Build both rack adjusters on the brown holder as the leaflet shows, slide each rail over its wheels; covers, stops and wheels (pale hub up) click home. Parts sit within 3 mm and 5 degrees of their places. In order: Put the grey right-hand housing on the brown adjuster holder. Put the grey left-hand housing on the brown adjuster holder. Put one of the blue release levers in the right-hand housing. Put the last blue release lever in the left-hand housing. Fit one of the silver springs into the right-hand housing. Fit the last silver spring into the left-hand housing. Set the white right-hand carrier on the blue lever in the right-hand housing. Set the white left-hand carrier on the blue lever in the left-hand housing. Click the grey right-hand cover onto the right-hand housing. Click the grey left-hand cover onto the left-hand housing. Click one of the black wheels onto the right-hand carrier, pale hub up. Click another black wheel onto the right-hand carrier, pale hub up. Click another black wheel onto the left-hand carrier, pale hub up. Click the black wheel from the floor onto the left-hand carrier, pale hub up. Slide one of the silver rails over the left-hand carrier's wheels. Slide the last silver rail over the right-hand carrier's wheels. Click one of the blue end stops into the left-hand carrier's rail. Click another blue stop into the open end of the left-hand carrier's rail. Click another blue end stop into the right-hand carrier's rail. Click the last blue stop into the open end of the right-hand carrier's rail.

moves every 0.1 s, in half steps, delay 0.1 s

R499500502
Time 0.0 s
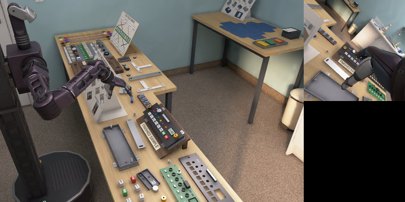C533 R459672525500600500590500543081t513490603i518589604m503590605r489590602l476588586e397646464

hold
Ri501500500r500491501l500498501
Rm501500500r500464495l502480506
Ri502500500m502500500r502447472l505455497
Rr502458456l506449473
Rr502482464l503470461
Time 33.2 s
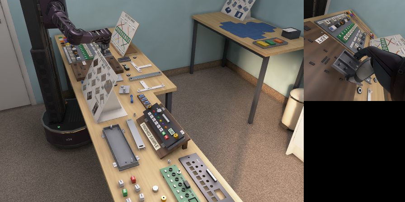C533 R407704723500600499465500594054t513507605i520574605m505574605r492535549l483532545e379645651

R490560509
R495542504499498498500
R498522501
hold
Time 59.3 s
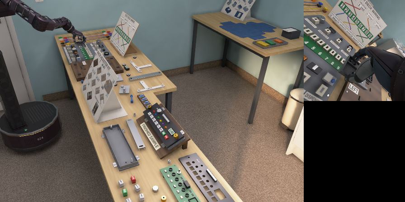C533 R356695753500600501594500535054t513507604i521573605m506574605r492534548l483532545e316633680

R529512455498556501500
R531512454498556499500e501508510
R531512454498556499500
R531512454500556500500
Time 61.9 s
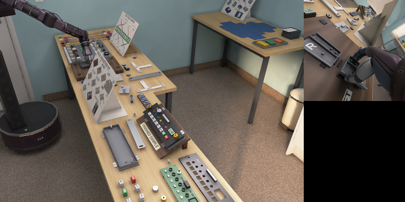C533 R381717715500600500539500408054t513507605i521573605m506574605r492534548l483532545e324635705

R501508502
R502508499
R500508500
R500508500498502501500
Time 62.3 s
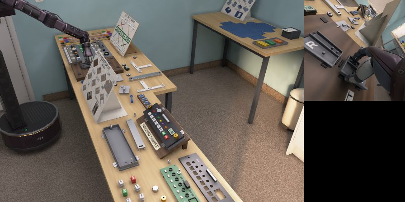C533 R381719715499600500539500408054t513507605i521573605m506574605r492534548l483532545e323637709

R498508501
R499508502
R498508501
R498508501
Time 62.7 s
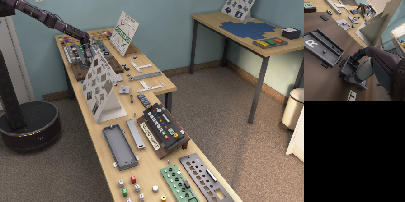C533 R381721715498600499538500408054t513507604i521573605m506574605r492534548l483532545e322638712

R498508499
R498508501
R498508501
R498500501
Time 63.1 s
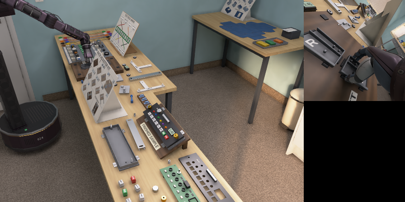C533 R381722715499600499538500408054t512507604i521573605m506573605r492534548l483532545e321639715

hold
hold
hold
hold
hold
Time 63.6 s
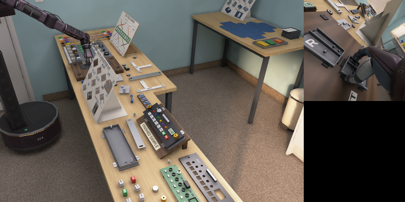C533 R382722715498600499538500408055t512506604i521573605m506573605r492534548l483532545e322639714

Rt502523497i499488499m500488498
Rt500506500i500497500m500497500
Rt500499500i500502500m500501500
Rt500497500i500504500m500504500
R496500501t500493499i500506500m500507500r500500501
Rt501492499i500507500m500509500r500499502l500500501
Rt501496500i499504500m500503500r500499505
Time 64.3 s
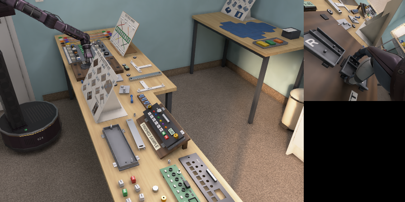C533 R381722715498600499538500408066t512500604i521578605m506579605r492534549l483532545e322639714

Rt500500501i499499500m500498500l500501503
R498496501t500502501
R498492501r500500502l500500502
R498484501l500500502
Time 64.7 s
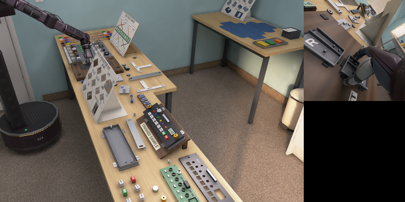C533 R381722715498600499538500408068t512499605i520579605m506579605r492533553l482533548e322639713

R498472501r500500501
R498464501r500501501
R496460499
R496462499
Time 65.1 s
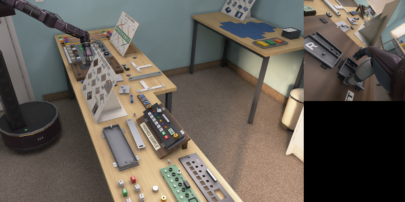C533 R382716715499600499538500408068t513499605i520579605m506579605r492534555l482533550e324635707

R498470501
R499480502
R499488502
hold
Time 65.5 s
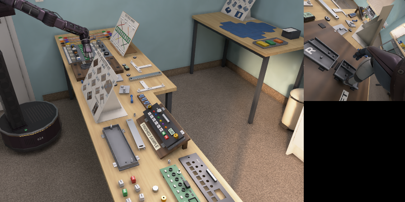C533 R381711715499600499538500408068t513499605i520579605m506579605r492534555l482533550e325632704

hold
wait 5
Rt500499500i499502500m499492499
Rt500496500i497506500m498477491
Rt500492499i494508499m499463473
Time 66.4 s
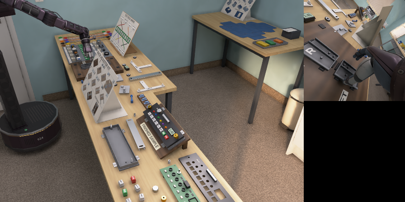C533 R381711715498600499538500408066t512498605i519580605m505574604r492534555l482533550e325632704

Rt500492499i494507499m500468462
Rm501483470
hold
Rm501499495
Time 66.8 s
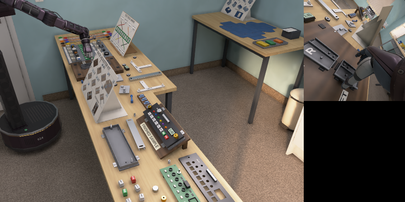C533 R381711715498600499538500408060t512490603i513589604m505537568r492534555l482533550e325632704

hold
Rm500500499
hold
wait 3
R495484504500496500500t500513501i500487501e504482486
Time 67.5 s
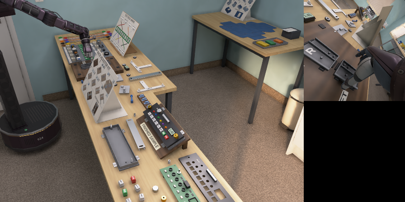C533 R381711715498600499538500408061t512490603i513589604m505536563r492534555l482533550e325632704

R488470510500490500500t500516501i500484501e509468475
R474474520500476500500t500514501i500486501e510462468
R461488532500460500500t500512500i500487500e505464467
R453496540500450500500t500513500i500487500e504468470
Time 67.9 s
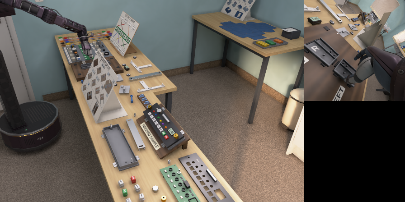C533 R378707718499600499549499413036t513505605i513572605m505536563r492534555l482533550e326627699

R448496544501448502500t500512500i500488500e500476471
R446496546502446501500t500510500i500495500e496488472
R448496546502446499500t500498500i500499500e495490476
R448496546502446499500t501506498i501490498m500500499l500500499
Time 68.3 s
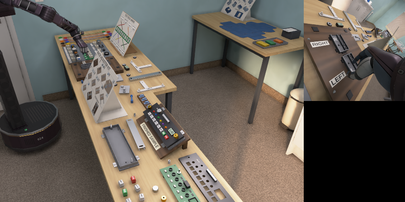C533 R367706728500600499582500442017t513518605i513560605m505536563r492534555l482533550e326621692

R448496546500446500500t500503500i500497500m500501500l501500500
R448496546500446500500t501512498i501490498m500500499r500500499l500500499
R448496546501446502500t499500501i499503501m500500501r499500500l500500501
R448496546502446501500
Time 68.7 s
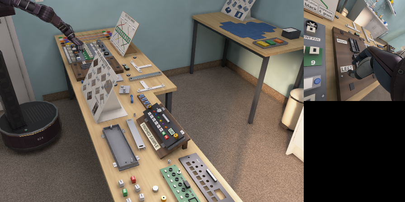C533 R356705738500600499598500478007t513525604i513553604m505536562r492534555l482533550e325621690

R448496546502446499500r500500501
R450496545502446499500t500498500
R454498542500450500500
R460498536501458502500
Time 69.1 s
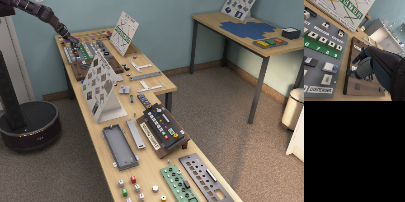C533 R347705746500600499599500512013t512521605i513557606m505536563r492534556l482533550e325621688

R467496530501464502500
R475496523502472499500
R482498516502482499500
R488500508500490500500
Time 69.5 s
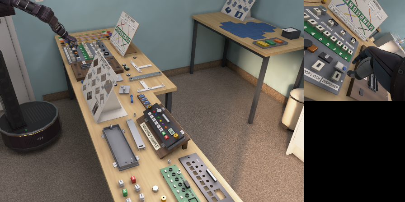C533 R341704752500600500593500537013t512521605i513557606m505536563r492534556l482533550e325621688

R495500504
hold
hold
hold
B499495497
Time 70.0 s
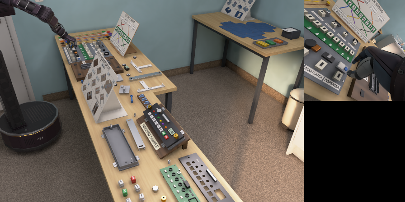C533 R340704752500600500592500538013t512521605i513557606m505536563r492534556l482533550e325621688

B498485491
B496474485
B495465480
B494458475
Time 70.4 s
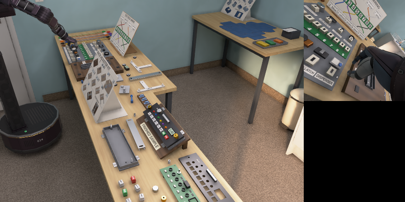C533 R346704739500600500594500534013t512521605i513557606m505536563r492534556l482533550e328621675

B492452471
B491446468
B491444467
B491444466
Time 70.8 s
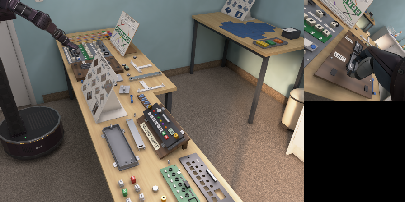C533 R356704707500600500597500526013t512521605i513557606m505536563r492534556l482533550e332621645

B491446468
R497498505500500500500 B492450470
B493456474
B494464479
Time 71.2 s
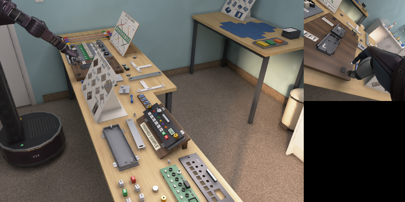C533 R363704678500600500598500518013t512521605i513557606m505536563r492534556l482533550e334621622

B496473484
B497483489
B499493495
hold
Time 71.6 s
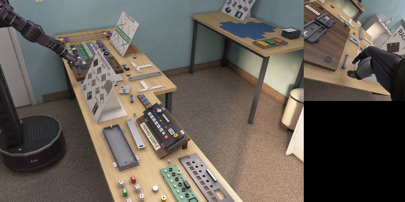C533 R365704662500600500599500513013t512521605i513557606m505536563r492534556l482533550e334621605

hold
hold
hold
hold
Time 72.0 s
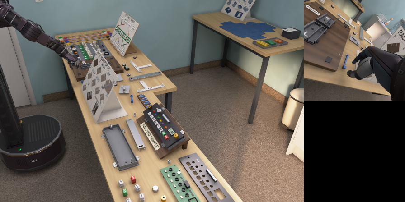C533 R365704663500600500599500513013t512521605i513557606m505536563r492534556l482533550e334621605

hold
hold
R509502502500494500500
R520504498500486500500
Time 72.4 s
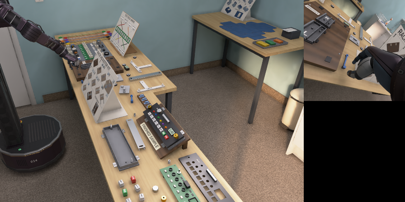C533 R366705663500600500599500515013t512521605i513557606m505536563r492534556l482533550e334621605

R532508497500476500500
R536510496500472500500
R531518498500478500500
R521524500499484498500
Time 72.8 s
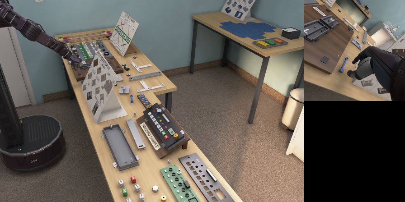C533 R372707662500600500595500530013t512521605i513557606m505536563r492534556l482533551e334620605

R509526502
R501524502
R496516501
hold
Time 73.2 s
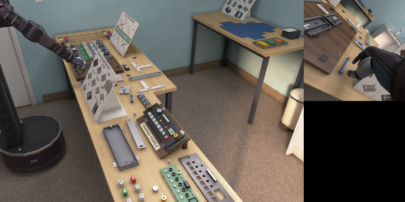C533 R374712662500600500594500535013t512521605i513557606m505536563r492534556l482533551e335623607

hold
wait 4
R500514500
R501532502501500502500
R501548502
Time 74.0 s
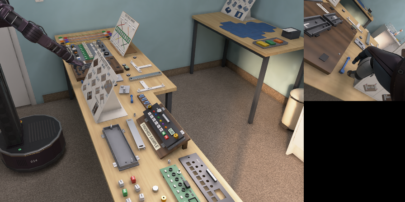C533 R374714662500600500594500534013t512521605i513557606m505536563r492534556l482533551e335625608

R501554502e501532525
R498550501e498530523
R498538501
R498524501
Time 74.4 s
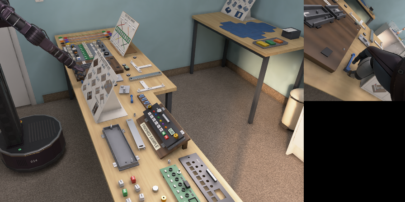C533 R375724662499600500594501535013t512521605i513557606m505536563r492534556l482533551e335630612

R498514501
hold
R499500502
hold
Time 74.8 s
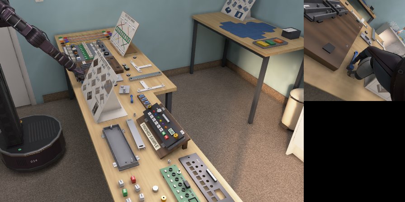C533 R375728662499600500594501535013t512521605i513557606m505536563r492534556l482533551e334633614

hold
Rt500506500i500494500
hold
Rt500505500i501493500
Rt500505500i501493500
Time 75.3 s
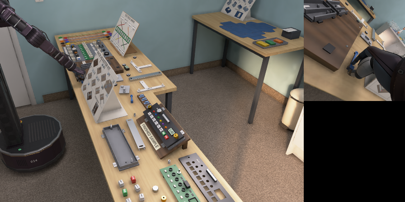C533 R374728662499600500594501535006t513526605i513552606m505536563r492534556l482533551e334633614

Rt500505500i501494500
Rt500501500i500497500
Rt501506498i501492497m500500499r500500499l500500499
Rt501513495i502486494m500500497r500500497l500500498
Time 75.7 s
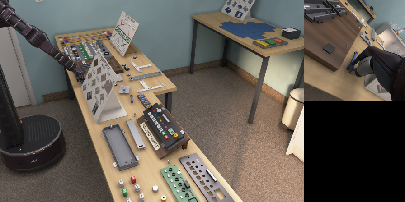C533 R374727662499600500594501535003t512527605i513549607m505536563r492534556l482533551e334633614

Rt502518493i503483492l501500498
Rm500500497l501500498
Rm500500497r500500498l501500498
Rr500500498
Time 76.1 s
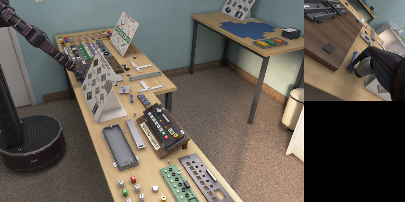C533 R374728662499600500594501535001t513529604i513548605m505537558r492534552l483533547e334633614

Rm500500497r500500498l500500498
hold
Rm500500497r500500498l500500498
Rl501499500
hold
Ri503483493
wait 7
R498476501
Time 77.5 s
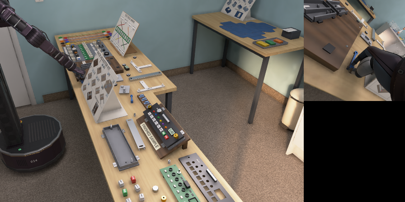C533 R374728662499600500594501535001t513529604i514548605m505537555r492534550l483532546e334633614

R496450501500498500500
R492422502500492500500
R484406502500486500500e502432456
R470398504500472500500e494424448
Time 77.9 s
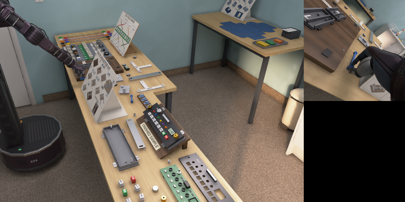C533 R374716662500600500593500538001t513529604i514548606m505537555r492534550l483532546e334623607

R454398507500458500500e485426448
R444414509500448500500
R442430508501444502500
R442446508501444502500
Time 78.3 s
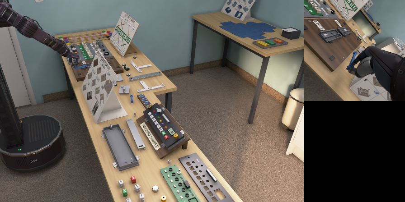C533 R364696663500600500577500564001t513529604i514548606m505537555r492534550l483532546e331609597

R443452510501446502500e477470471
R443456510500446500500e478474475
R443456510500444500500e482474480
R444458509500446500500e485474483
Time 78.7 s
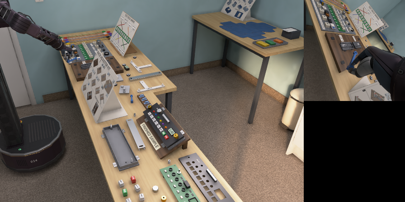C533 R353686665500600500547500588001t513529604i514548606m505537555r492534550l483532546e326603592

R447462511501450502500e488480487
R453466509501456502500e489488491
R461472509500462500500e490496493
R471478506498472501500e492498492
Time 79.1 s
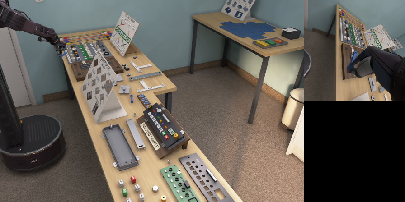C533 R344679666500600500518500598001t513529604i514548606m505537555r492534550l483532546e324600590

R479484506499480502500e495502497
R488492503501488502500
hold
R499500502500500500500
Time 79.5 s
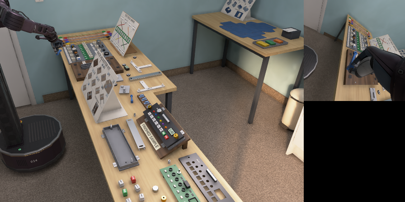C533 R339676667500600500502500600001t513529604i514548606m505537555r492534550l483532546e323600589

hold
hold
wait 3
R501502502
hold
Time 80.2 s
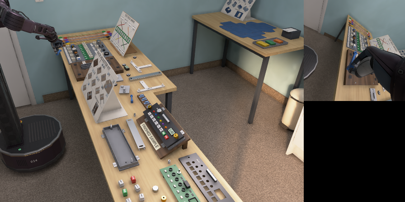C533 R339676667500600500502500600001t513529604i514548606m505537555r492534550l483532546e323600589

hold
hold
B501498502
B504493509
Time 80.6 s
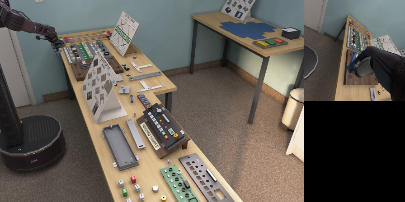C533 R339676667500600500502500600001t513529604i514548606m505537555r492534550l483532546e323600589

B508485519
B513477529
B517469539
B521463547
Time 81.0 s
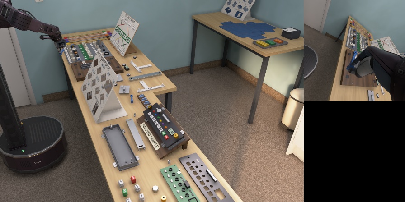C533 R348676669500600500494500600001t513529604i514548606m505537555r492534550l483532546e339600589

B525458555
B529452562
B531448566
B533445570
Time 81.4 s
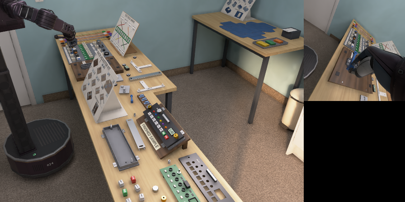C533 R368676675500600500476500597001t513529604i514548606m505537555r492534550l483532546e372600595

B534444573
B534444574
B534445572
B533446570
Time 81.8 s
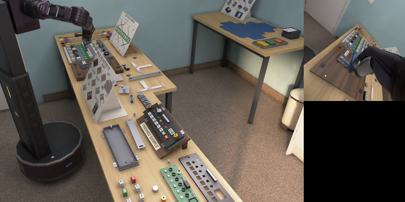C533 R390676687500600500455500590001t512529604i514548606m505537555r492534550l483532546e411600611

B531448567
B528452562
B526456557
B523461550
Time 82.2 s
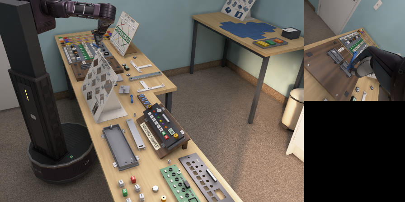C533 R404676700500600500441500581001t512529604i514548606m505537555r492534550l483532546e435600625

B518468541
B514475531
B510483522
B505491512
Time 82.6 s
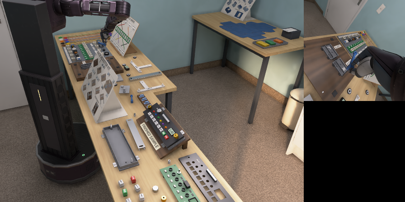C533 R413676710500600500432500573001t512529604i514548606m505537555r492534550l483532546e456600643

hold
hold
hold
hold
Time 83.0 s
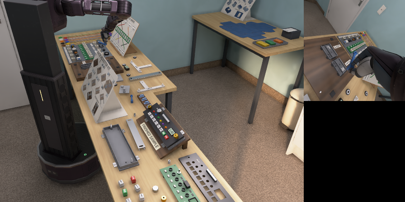C533 R413676711500600500431500572001t512529604i514548606m505537555r492534550l483532546e457600644

hold
hold
hold
hold
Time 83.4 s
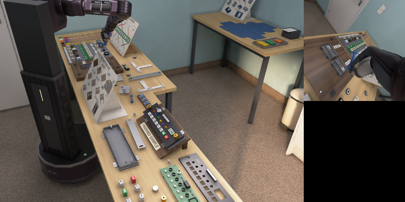C533 R413676711500600500431500573001t512529604i514548606m505537555r492534550l483532546e457600644

R499508504500490500500
R501518510500478500500e500510523
R502528516499466498500e501520533
R503534520499456498500
